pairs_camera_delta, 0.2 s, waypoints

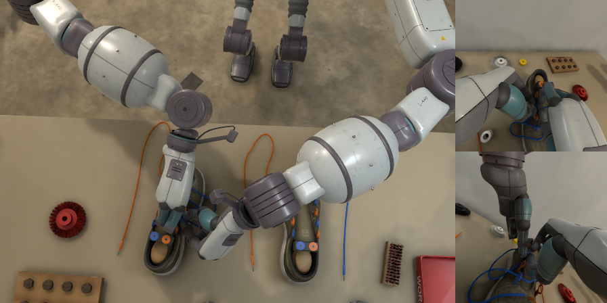R -122 149 916, -19 69 70, -21 67 -71, 3, tips 24 41 134, 27 75 135, 9 54 92. L -87 158 911, -60 -19 77, 16 -98 -12, 0, tips 21 -47 152, 25 -67 155, 9 -55 79. Base. Camera 1023, -1 -27 -96

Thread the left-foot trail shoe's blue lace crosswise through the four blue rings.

R: position x=+0 y=+0 z=+0 grip=-3 thumb thumb_x=+0 thumb_y=+5 thumb_z=+0 index index_x=+1 index_y=-5 index_z=+1 middle middle_x=+0 middle_y=+1 middle_z=-1 | L: position x=+0 y=+0 z=+0 thumb thumb_x=+2 thumb_y=-12 thumb_z=-4 index index_x=+2 index_y=+13 index_z=-5 middle middle_x=+0 middle_y=+0 middle_z=+0 | base forward=+0 left=+0 turn_left=+0.0
